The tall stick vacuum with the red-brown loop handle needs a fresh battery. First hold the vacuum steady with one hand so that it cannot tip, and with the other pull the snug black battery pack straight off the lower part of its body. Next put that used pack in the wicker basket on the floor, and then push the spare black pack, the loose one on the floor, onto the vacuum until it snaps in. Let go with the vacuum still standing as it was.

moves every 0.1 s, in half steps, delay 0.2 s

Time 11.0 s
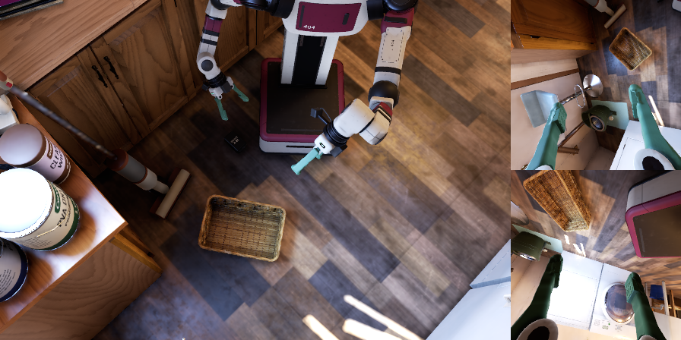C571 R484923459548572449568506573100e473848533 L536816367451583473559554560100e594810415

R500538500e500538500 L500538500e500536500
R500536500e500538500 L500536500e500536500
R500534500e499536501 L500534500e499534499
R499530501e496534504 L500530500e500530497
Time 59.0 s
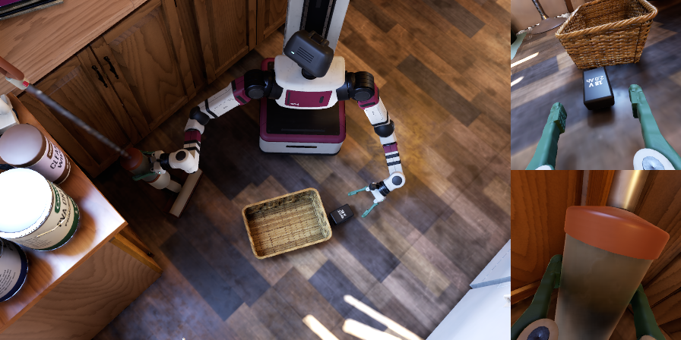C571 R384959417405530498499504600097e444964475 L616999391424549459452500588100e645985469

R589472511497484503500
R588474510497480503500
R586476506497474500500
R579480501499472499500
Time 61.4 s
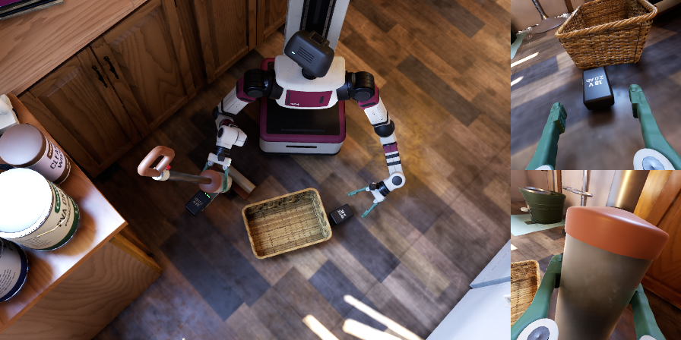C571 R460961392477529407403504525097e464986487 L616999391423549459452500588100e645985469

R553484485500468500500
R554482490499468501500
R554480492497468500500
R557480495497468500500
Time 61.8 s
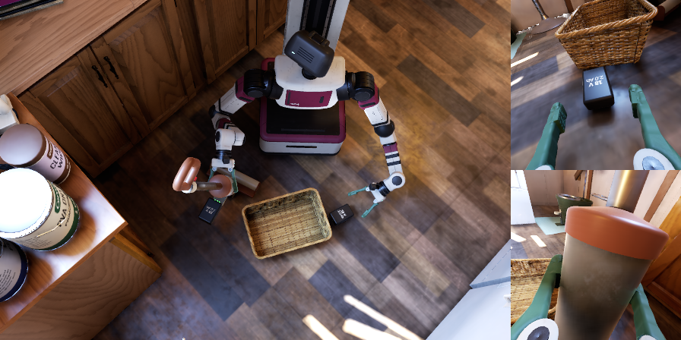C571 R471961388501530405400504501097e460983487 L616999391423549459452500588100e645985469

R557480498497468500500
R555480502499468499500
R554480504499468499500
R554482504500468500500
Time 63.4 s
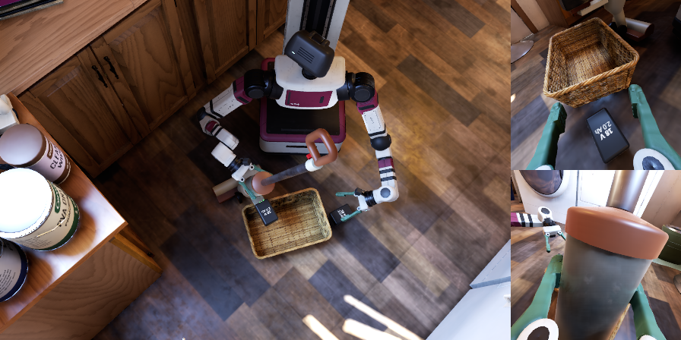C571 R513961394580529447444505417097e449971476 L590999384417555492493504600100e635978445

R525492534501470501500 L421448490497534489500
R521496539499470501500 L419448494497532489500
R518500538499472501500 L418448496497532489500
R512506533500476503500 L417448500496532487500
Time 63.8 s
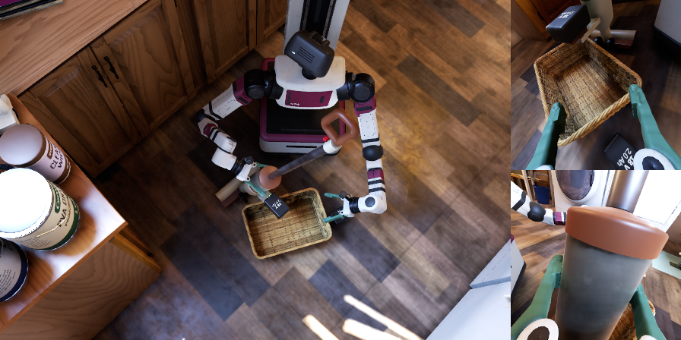C571 R519962401590528468465505406097e449969473 L572997381422562513520505598100e622970431

R507512524503482503500 L416450506496530487500
R503514514 L416460514496530484500
R500512506 L416472520496530484500
R496510501 L430488523499524487500
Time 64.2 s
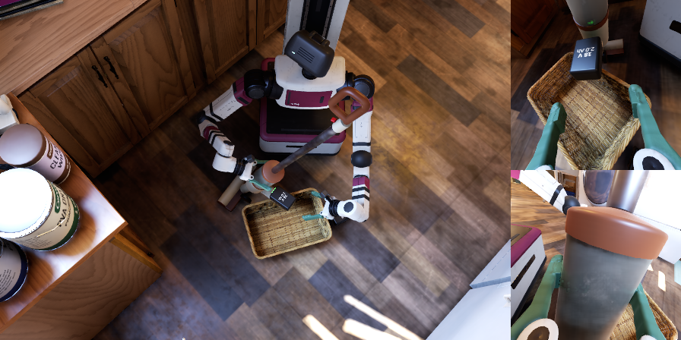C571 R521967407594528484481505402097e451971472 L553987382434569529543504590100e605958421

R496512501 L447502523499516490500
R496514501 L471506514499508496500
hold
R493512501501500499500 L500500500500500500500
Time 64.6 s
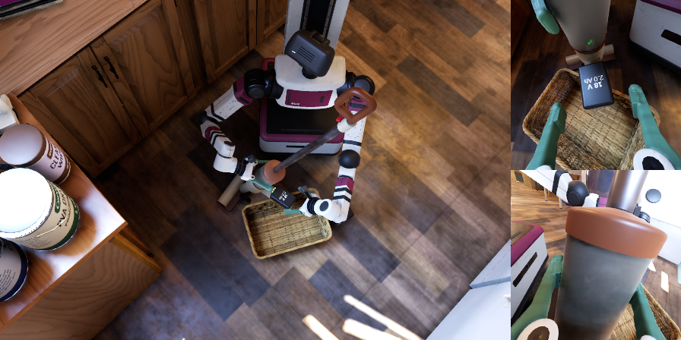C571 R522967407594529483481504402097e452972472 L539985387446575538558501582100e595951419

hold
hold
L493522504500498500500
L486544508
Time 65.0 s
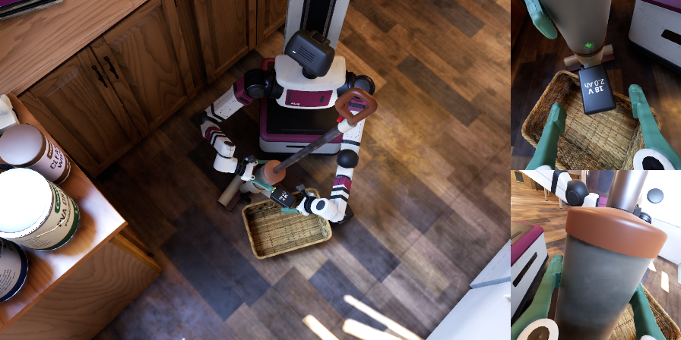C571 R522967407594529483481504402097e451972472 L539985387446576538558501581100e595951419

L481548512500498500500
L477542514500498500500
L479534512
L483524511
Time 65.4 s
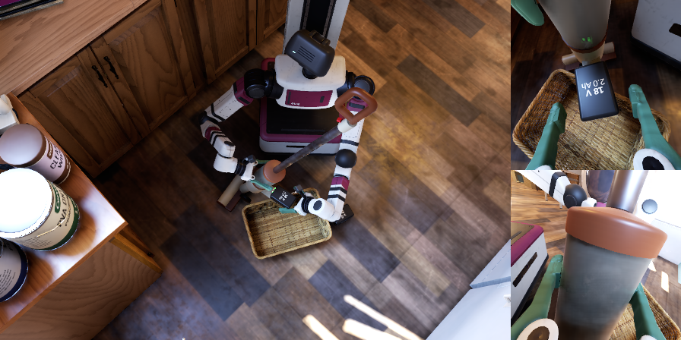C571 R522967407594529483481504402097e451972472 L535994390446575537557501582100e593956422

L489518508
L493512504
L494506503
L499502501
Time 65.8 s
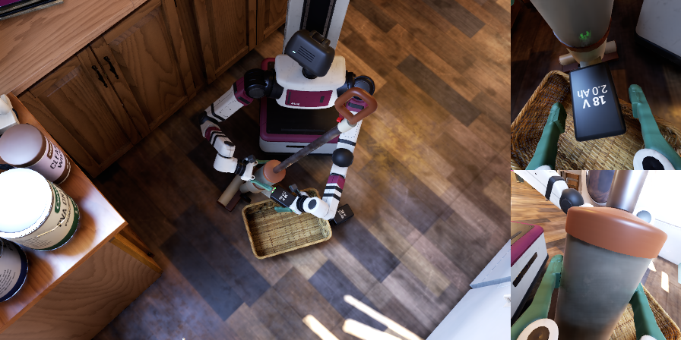C571 R522967407594529483481504402097e452972472 L532999392446576537557501582100e591958424

hold
L500500500500500500460
L500500500500500500460
L500502500501500499460
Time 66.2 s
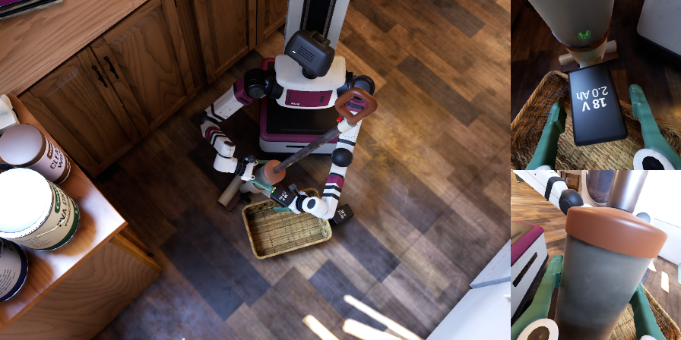C571 R522967407594529483481504402097e452972472 L532999392446576537557501582100e591959424

hold
L500500500500500500460
L500500500500500500460
L500500500500500500460
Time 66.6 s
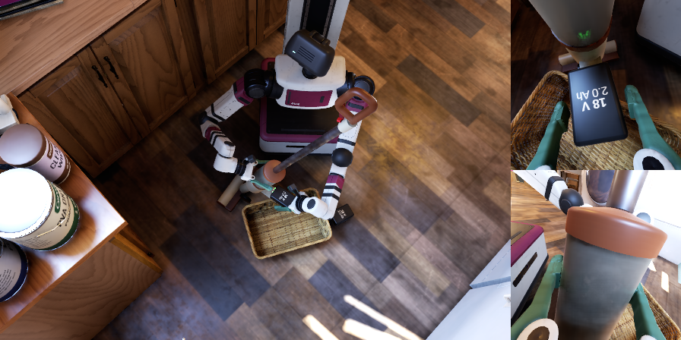C571 R522967407594529483482504402097e452972472 L532999392446576537557500582080e591958424

L499500499500500500460
L499500499500500500490
L500500500500500500490
L500500500500500500490
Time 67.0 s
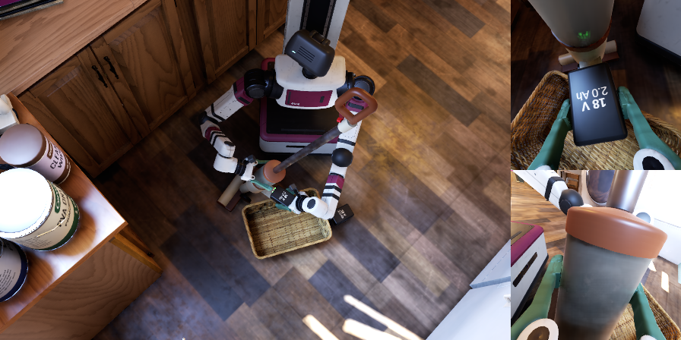C571 R522967407594529483481504402097e451972472 L532999392446576537557500582066e591958424

hold
hold
hold
hold
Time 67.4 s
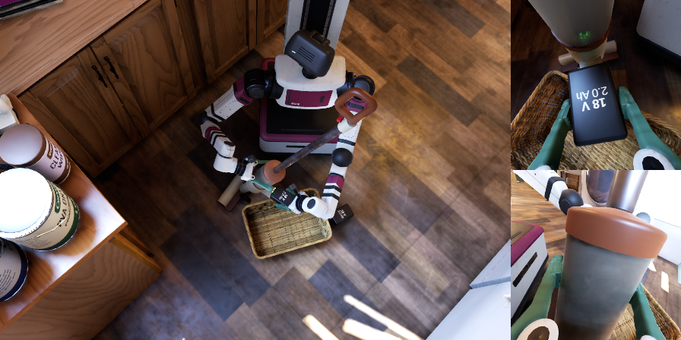C571 R522967407594529483481504402097e451972472 L532999392446576537557500582066e591958424

L500496500
L501492499
L501486499
L501480499
L503478497
L504480496
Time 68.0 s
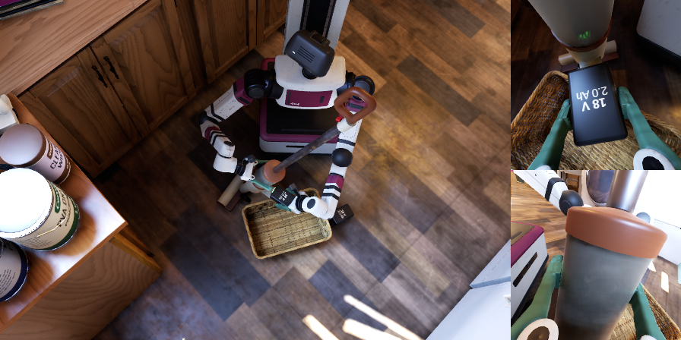C571 R521967407594529483482504402097e451972472 L532997392446576537557501582066e591958424

L510472490500498500500
L514470486500492500500
L517482480499482499500
L517498475499470499500
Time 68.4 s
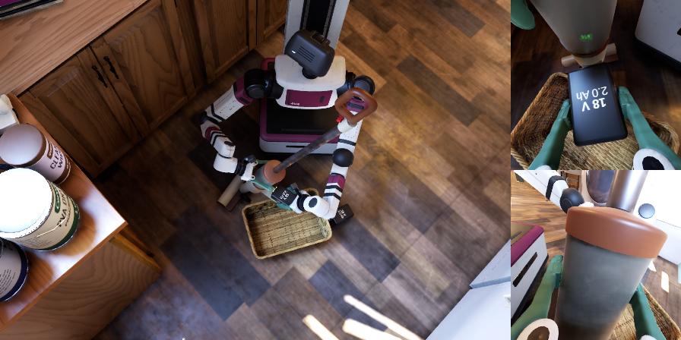C571 R522967407594529483482504402097e451972472 L533992391445576536555501583066e593957423

L519506473499466499500
L519508473497466497500
L517508475499464496500
L517508475499464496500
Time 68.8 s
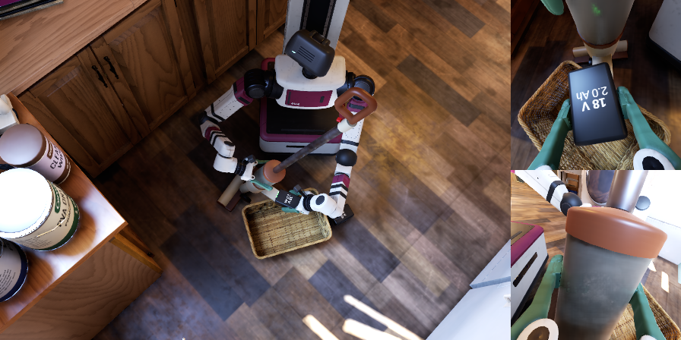C571 R522967407594529483482504402097e451972472 L538992385440577521535502594066e597964426

L519510473499466496500
L516512473499466496500
L512518475499464496500
L510522476499464496500
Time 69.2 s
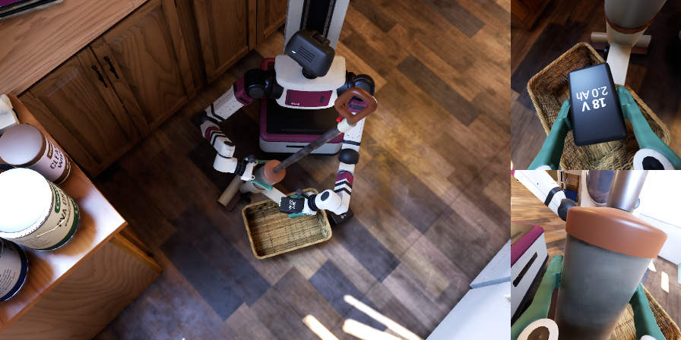C571 R522967407594529483482504402097e451972472 L541994379439579504508502600066e600968429

L507528476501466496500
L505530476503466494500
L505534476503466494500
L503534477502466493500
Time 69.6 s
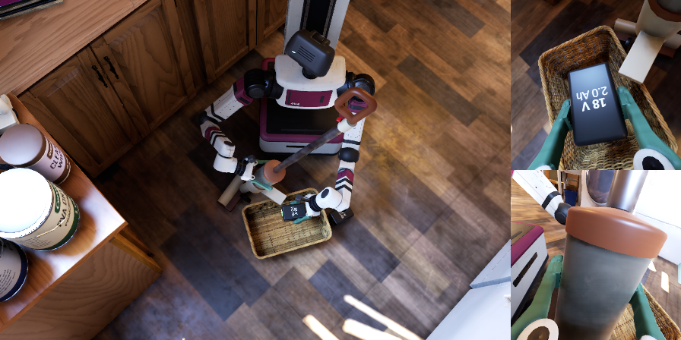C571 R522967407594529483482504402097e451972472 L543999374443582488481502598066e600972432

L503536477502466493500
L503540477503466494500
L503558483503472494500
L503576489501482496500
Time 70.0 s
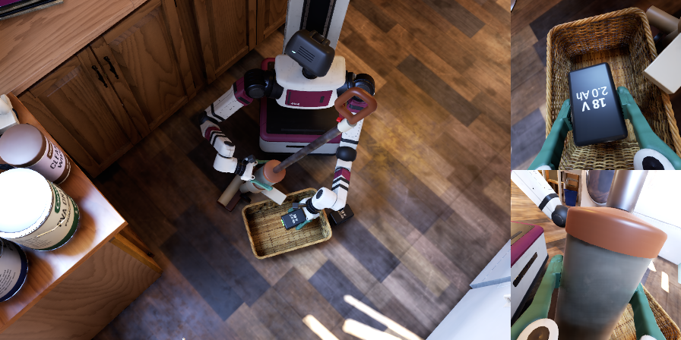C571 R522967407594529483482504402097e451972472 L544999369452585475456501590066e598974434

L502580493
L500576500500498500500
L501560501
L500544500
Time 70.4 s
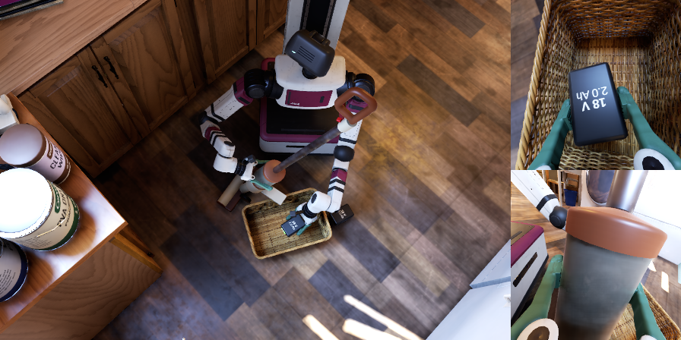C571 R522967407594529483482504402097e451972472 L544999366457586472446501584066e596974435

L500532500
L500524500
L500518500
L500512500
